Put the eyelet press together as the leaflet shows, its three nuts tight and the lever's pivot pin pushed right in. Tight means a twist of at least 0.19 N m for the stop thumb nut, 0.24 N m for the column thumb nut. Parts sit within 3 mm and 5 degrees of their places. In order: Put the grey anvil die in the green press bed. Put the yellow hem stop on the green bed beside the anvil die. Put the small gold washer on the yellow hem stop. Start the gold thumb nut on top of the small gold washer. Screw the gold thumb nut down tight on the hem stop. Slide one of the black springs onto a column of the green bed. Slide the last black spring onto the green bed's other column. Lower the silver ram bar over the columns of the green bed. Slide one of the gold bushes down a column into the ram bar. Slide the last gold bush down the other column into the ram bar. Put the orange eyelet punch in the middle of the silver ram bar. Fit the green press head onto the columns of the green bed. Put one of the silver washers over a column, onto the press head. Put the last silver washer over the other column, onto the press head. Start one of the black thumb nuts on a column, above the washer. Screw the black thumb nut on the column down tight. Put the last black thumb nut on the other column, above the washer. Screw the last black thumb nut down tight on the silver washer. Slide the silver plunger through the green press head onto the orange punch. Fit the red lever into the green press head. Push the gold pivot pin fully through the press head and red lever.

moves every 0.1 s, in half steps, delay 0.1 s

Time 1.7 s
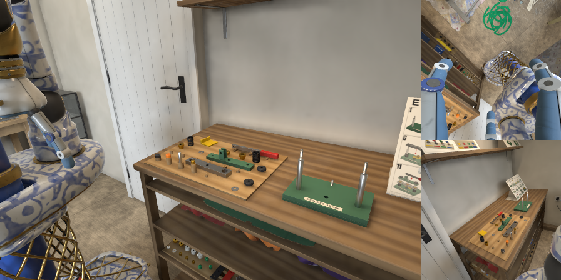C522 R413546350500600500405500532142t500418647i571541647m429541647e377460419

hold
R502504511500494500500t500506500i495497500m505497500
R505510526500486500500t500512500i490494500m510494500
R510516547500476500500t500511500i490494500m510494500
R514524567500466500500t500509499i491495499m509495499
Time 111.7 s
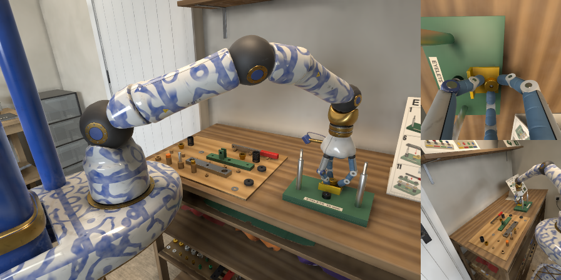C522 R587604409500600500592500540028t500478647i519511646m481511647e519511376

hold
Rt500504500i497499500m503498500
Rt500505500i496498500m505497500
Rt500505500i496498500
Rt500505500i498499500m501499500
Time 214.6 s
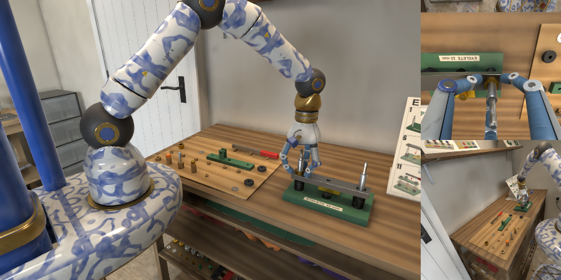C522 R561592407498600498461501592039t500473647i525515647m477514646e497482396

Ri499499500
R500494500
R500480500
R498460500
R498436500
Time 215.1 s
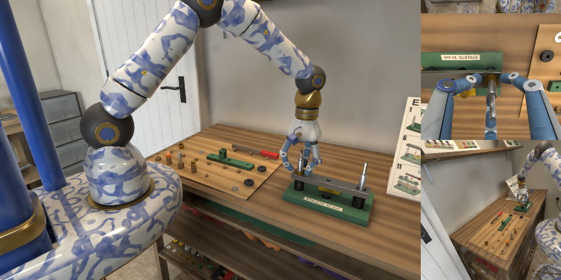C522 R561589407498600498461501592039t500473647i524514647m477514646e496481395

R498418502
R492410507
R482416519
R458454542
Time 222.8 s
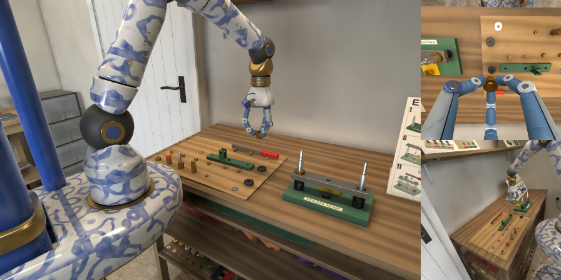C522 R540570432500600501460499592022t500481647i516509647m483510646e477468398

R576474433
R576476433i490493494m509494495
R576476431
R574480430i491493495m508494496
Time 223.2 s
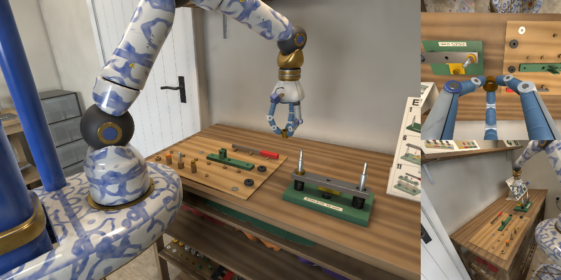C522 R556564417499600501460499592022t500481647i516509647m483510646e484472394

R576486431
R577490429t500510495i489492494m510494495
R577494429t500511495i488492494m512493494
R577500429t500512494i487491493
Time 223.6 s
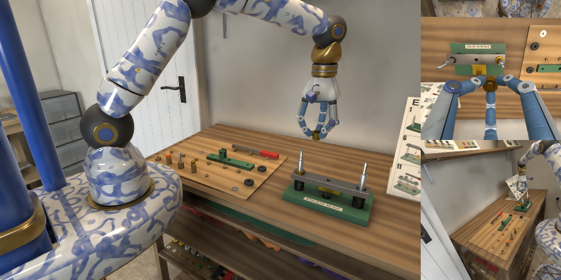C522 R571562403499600501460499592022t500481647i516509647m483510646e492477391

R576508431m512492494
R571516436t500511495
R561522444
R546522459500502498500
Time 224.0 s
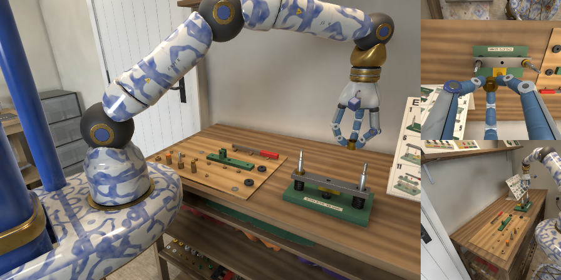C522 R589565387499600501460499592021t500481646i516509647m483510646e509493384

R531518472
R515510487t500509496i489493495m510493495
Rt500508497i491494496m508494496
hold
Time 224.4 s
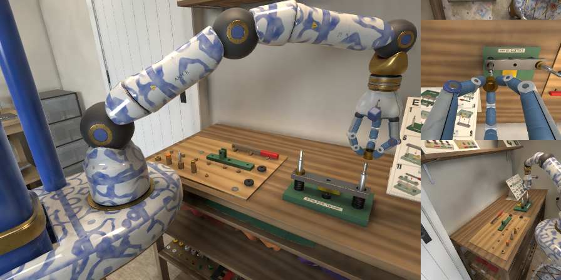C522 R593567383500600501461499592022t500481646i516509647m483510646e512498382

hold
R500500500498500500500
R500504500
R498508502496500501500
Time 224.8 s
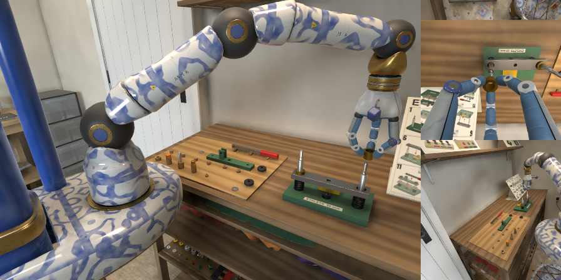C522 R593568383500600500461500592022t500481647i516509647m483509646e512498382

R498510502
R500510502498500502500
R500510500498500502500
R500510500
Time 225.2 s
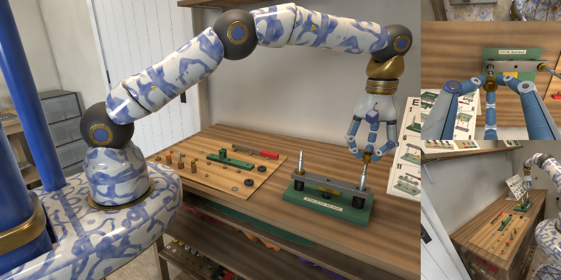C522 R593570383499600498461501592022t500481647i516509647m483509646e512498383

R498510500
R500510500
R500510500
R500510500
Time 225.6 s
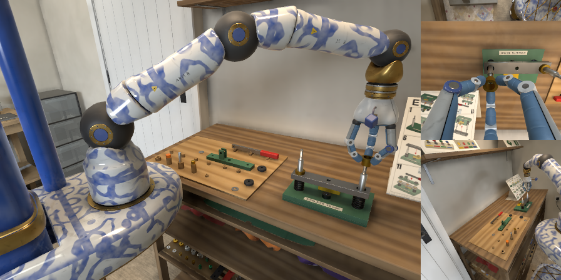C522 R593573383498600497461502592022t500481647i516509647m483509646e513499383

R500510500
R500510500
R500510500
R500510500
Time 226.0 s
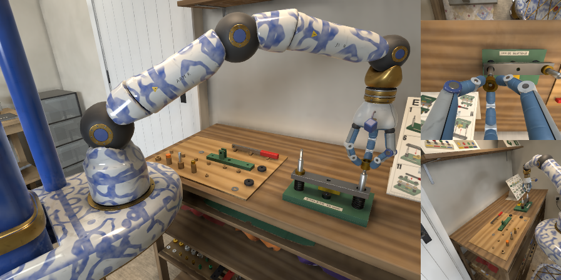C522 R593575383499600497461502592022t500481647i516509647m483509646e513500383

R500510500
R498510500
R498510500
R500510500
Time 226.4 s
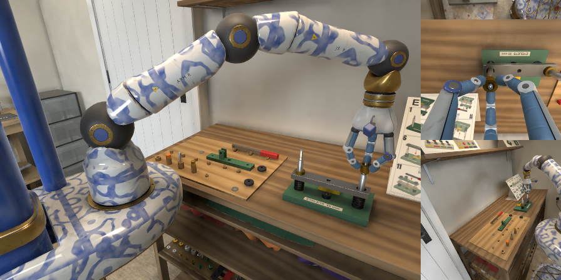C522 R593577383499600497461502592022t500481647i516509647m483509646e513500383

R500512500t500509496i492493495
R500512500
R500510500
R500510500
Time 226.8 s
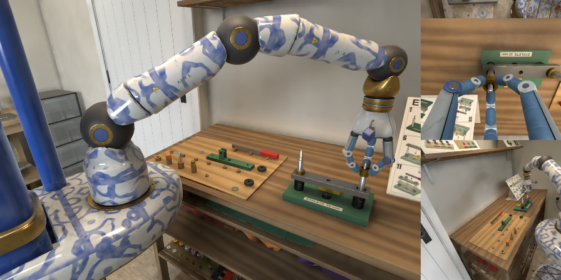C522 R593580383498600497461502592022t500481647i516508647m483509646e514501383

R500510500
R500510500
R500510500
R500510500
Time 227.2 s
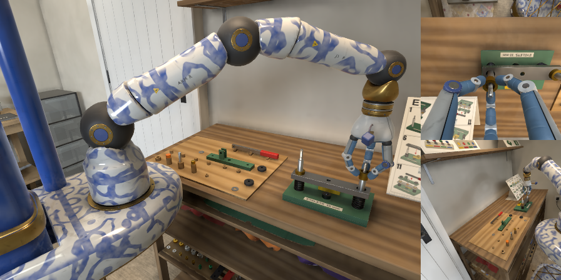C522 R593582383499600497461502592022t500481647i516508646m483509646e514501383

R500510500
R500510500
R500510498
R500510498
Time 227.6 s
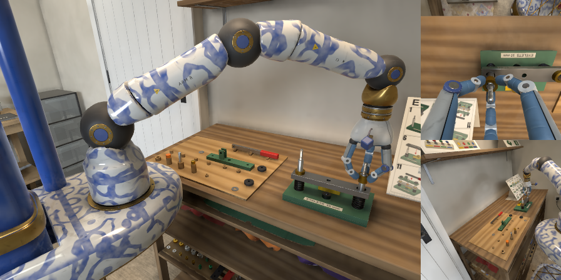C522 R593585383499600497461502592022t500481647i516508646m483509646e515502383

R500510498
R500510498
R500510498
R502512498
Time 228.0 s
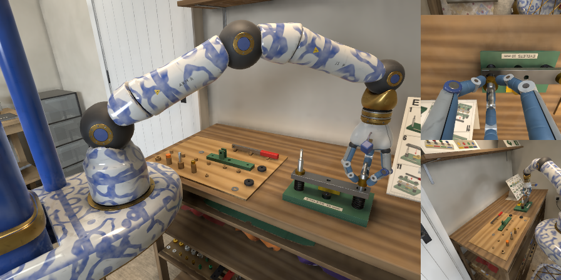C522 R593587383498600498461502592022t500481646i517509647m483510646e515503383

R502512498
R500510498t500509496i490493496m508493496
R500510498t500510496i488492495m509492495
R500510498t500511495i487492494m511491494
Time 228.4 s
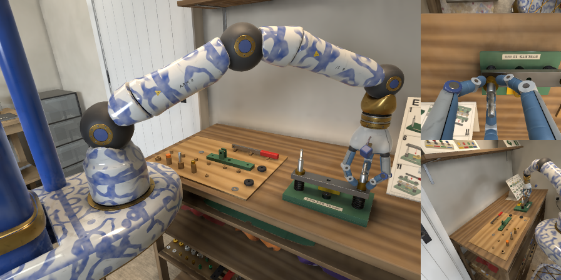C522 R593590383498600498461502592022t500482646i517509647m483510646e516505383

R500510500i486491493
R500508500t500511495
R502506498t500510496i489492494m510492495
R502506498t500508496i491493495m508493496
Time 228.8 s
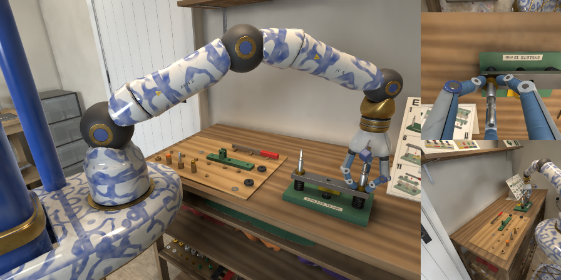C522 R593592383498600498461502592022t500482646i516509647m483510646e516505383

Ri490493495
R500500500t500510496i489492495m510492495
Ri488492494
hold
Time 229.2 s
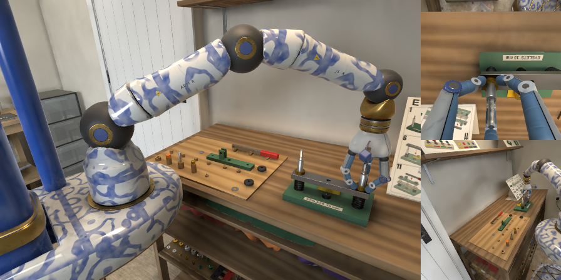C522 R593592383498600498461502592022t500482646i516509647m483510646e516505383

Rt500510495
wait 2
Rt500507497i492494496m508494496
Rt500502499i498498499m502498499
Rt500499500i501500500m499500500
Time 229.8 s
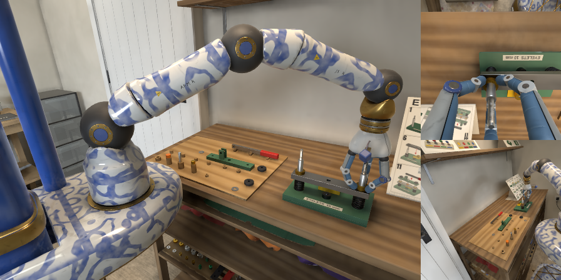C522 R593592383498600498461502592023t500481646i517509647m483510646e516505383

Rt500499500i501501500m499501500
Rt500498500i502501500m498501500
Rt500498500i502501500m498501500
Rt500494500i507504500m495503500
Rt500494500i508504500
